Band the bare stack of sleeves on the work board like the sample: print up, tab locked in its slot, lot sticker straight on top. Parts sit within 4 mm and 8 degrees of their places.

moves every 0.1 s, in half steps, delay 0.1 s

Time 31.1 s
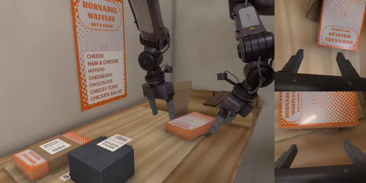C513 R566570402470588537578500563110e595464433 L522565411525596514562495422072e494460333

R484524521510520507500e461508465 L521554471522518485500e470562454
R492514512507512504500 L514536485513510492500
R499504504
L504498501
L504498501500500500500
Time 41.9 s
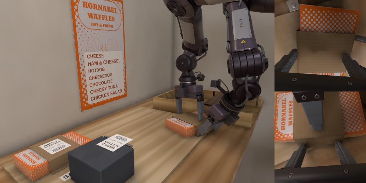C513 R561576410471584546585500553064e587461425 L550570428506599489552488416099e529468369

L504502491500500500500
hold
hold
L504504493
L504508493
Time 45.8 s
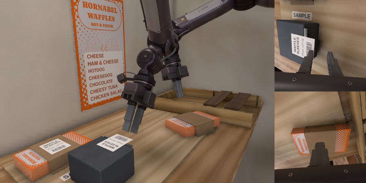C513 R542552440518594471585500553000e597454433 L492558374470587461553549569029e504450344

hold
hold
L504498498
hold
hold
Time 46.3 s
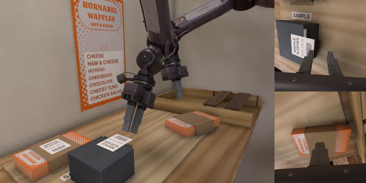C513 R542552440518594471585500553000e597454433 L492558374470587461553549569029e504450344

R504498498 L503498499
hold
L503498499
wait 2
L487504480
L471508460497498501500
L470506459
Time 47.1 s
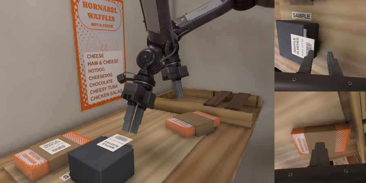C513 R542552440518594471585500553000e598454433 L490559371470587461553550569029e503451342

L479502470
L490490482
L498480492500500500471
L499484494
hold
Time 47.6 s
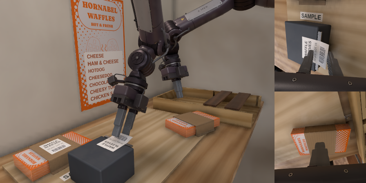C513 R542552440518594471585500553000e598454433 L485557366470587460553550569029e500449338

L501498498
hold
R504500498
hold
hold
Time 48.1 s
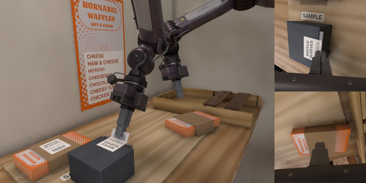C513 R542552440518594471585500553000e598454433 L485557366470586460553550569000e501449338

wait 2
L503496499
L504486501
L503476502
L507470504
L507468507504504498500
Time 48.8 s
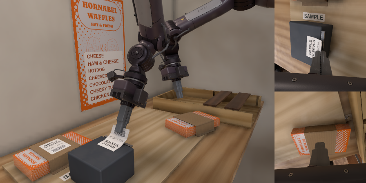C513 R542552440518594471585500553000e598454433 L486553366470587460553550569000e501447337

L510462535522522485500
L519458565541542474500e482462419
L535464578550564478500e471482402
L554474581553578489500e456526399
L565484579553578499500e452558406
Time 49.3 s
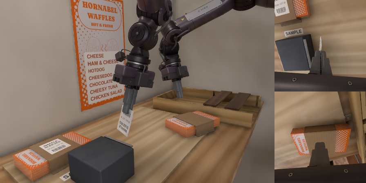C513 R542552440518594471585500553000e598454433 L493544383477597505586518547000e494443315

L569488574555572507500e465560419
L571492571555564515500
L576494567552556520500
L579498562547546526500
L579500559544540531500e486556507
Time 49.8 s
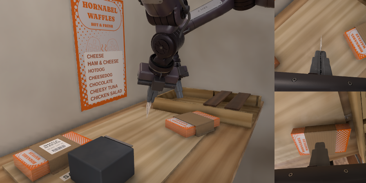C513 R542552440518594471585500553000e597454433 L512542402482577561598522501000e488455302

L577504553538534537500e489556536
L575508549530526541500e495552559
L576512545522522546500e503552590
L576516541513520549500
L578520537504518555500
